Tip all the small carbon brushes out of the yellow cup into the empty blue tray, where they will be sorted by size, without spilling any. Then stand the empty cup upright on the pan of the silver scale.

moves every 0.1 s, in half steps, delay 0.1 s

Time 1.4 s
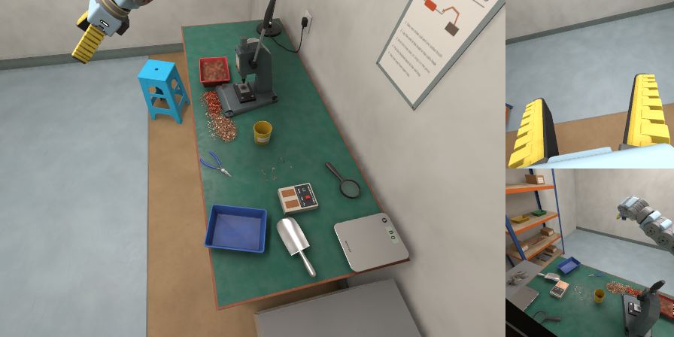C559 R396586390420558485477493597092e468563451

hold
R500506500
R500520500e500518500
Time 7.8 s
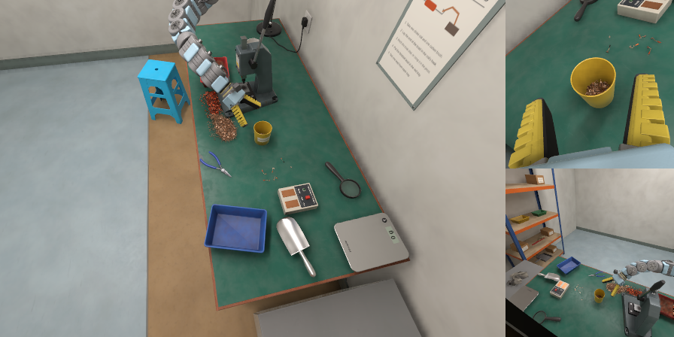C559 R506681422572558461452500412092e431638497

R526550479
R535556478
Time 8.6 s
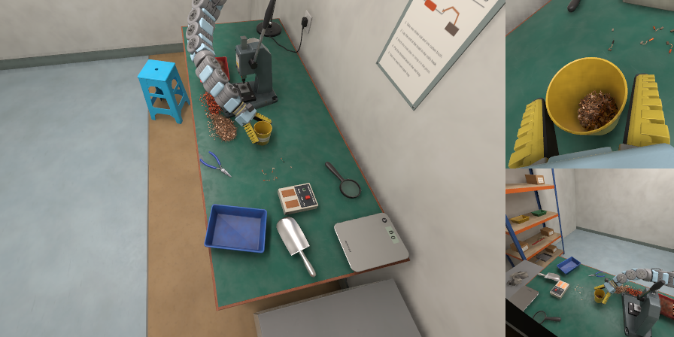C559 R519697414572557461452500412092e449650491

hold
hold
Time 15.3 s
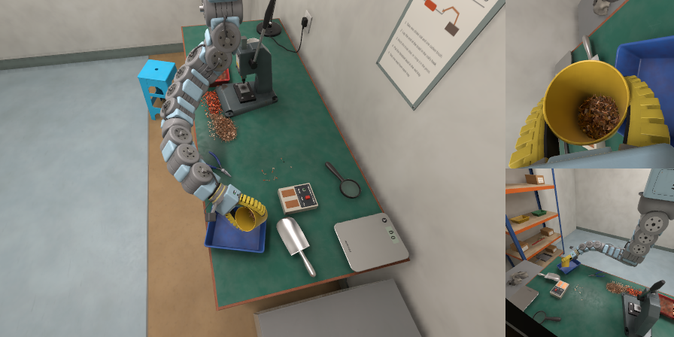C559 R507679310579547461441577474070e441647391

R500498500542514474500
R502500501542512474500
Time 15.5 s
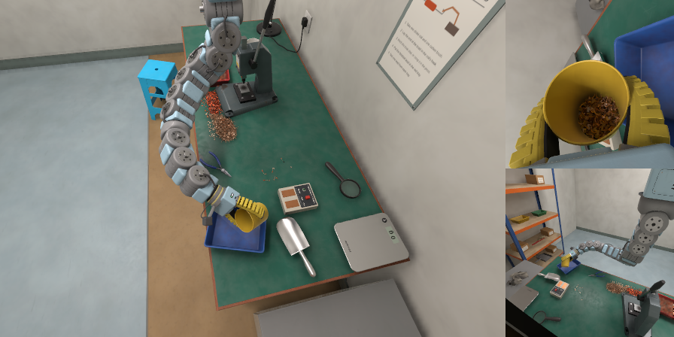C559 R507679309581545463449585491070e441647389

R500500500544512477500
R501500503543512479500
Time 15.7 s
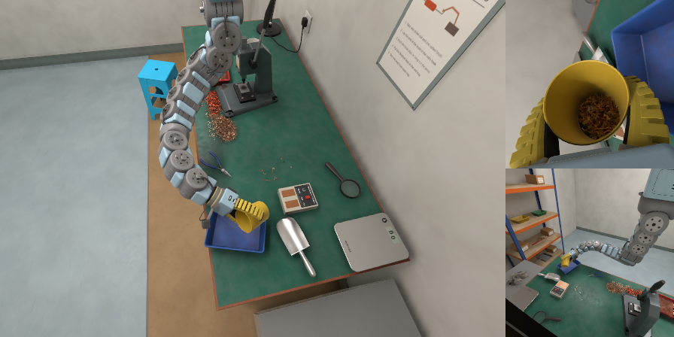C559 R507679309584542466458590508070e441648387

R502500501541510480500
R500500500538510481500
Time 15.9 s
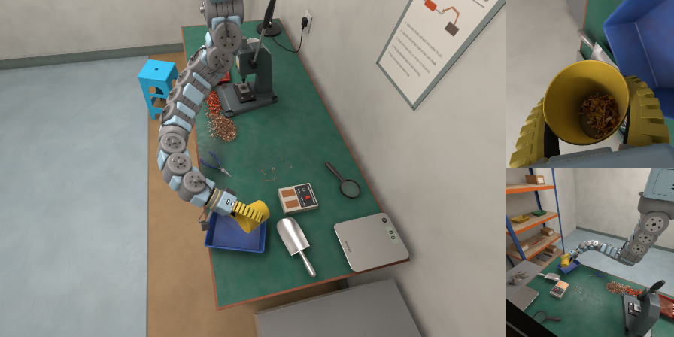C559 R507679310586541470466591525070e442648386

R501498498535508482500
R502498501535506484500
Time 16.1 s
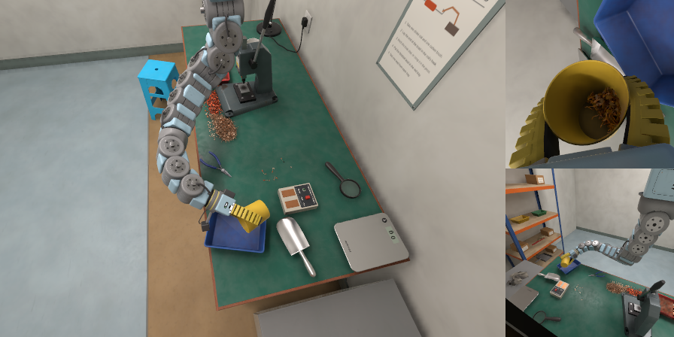C559 R507679310588538472474588540070e442648384

R501498498532506486500
R500500500532506487500
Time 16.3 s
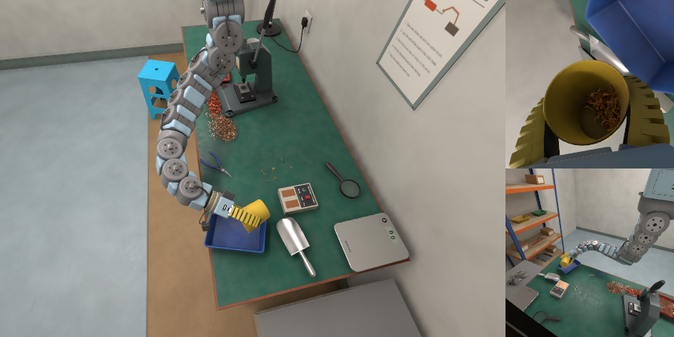C559 R507678310590536475481583552070e442647382

R501500503531506489500
R501500503531506489500
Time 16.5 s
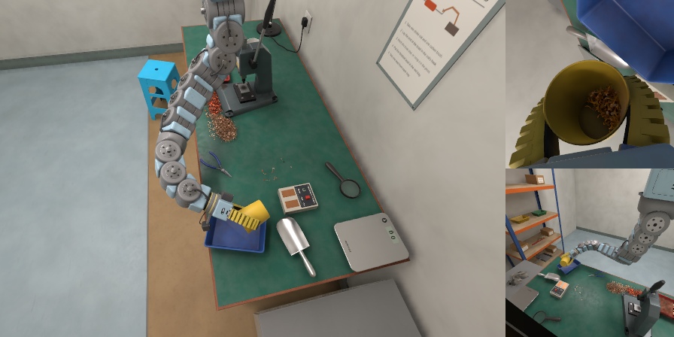C559 R507678310591535477486577562070e443647381

R498500499532504487500
R498500499531504489500
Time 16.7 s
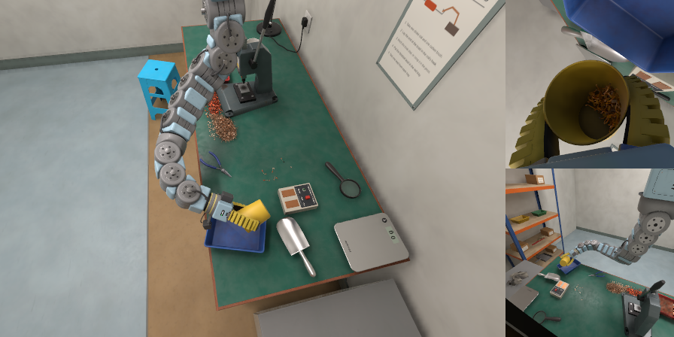C559 R507678310592534479491569571070e443647380

R501498498531504489500
R502498501533504490500
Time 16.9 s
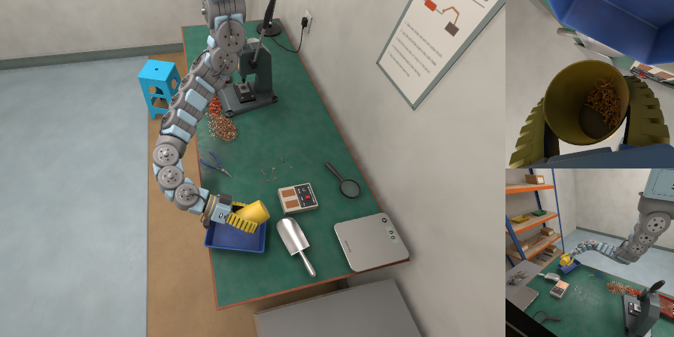C559 R507678310593532482495561579070e444647378

R500500500532504492500
R499500502532502492500
